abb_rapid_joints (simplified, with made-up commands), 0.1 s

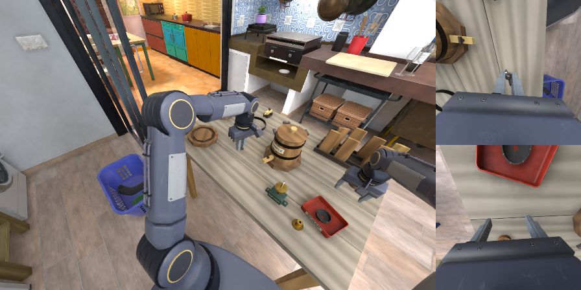R joints -3 40 -7 77 -20 56 23, 587 -253 74, 13 -3 -99, 26 97 1, 75. L joints -6 33 1 78 -22 72 72, 535 209 143, 0 0 -100, -85 53 0, 12. Torso joints 439. Base. Camera 44 41 657, 62 36 -70, 50 -86 0
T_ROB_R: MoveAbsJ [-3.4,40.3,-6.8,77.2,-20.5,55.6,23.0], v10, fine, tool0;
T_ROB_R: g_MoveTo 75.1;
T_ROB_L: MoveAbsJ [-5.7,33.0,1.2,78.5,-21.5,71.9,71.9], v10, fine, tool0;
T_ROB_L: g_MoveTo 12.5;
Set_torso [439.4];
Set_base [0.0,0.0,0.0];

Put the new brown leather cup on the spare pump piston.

T_ROB_R: MoveAbsJ [-0.5,45.0,-5.9,67.7,-20.4,56.0,17.7], v400, fine, tool0;
T_ROB_L: MoveAbsJ [-5.7,33.0,1.2,78.4,-21.5,72.0,71.9], v10, fine, tool0;
T_ROB_L: g_MoveTo 0.0;
Set_base [-0.2,-0.1,0.0];
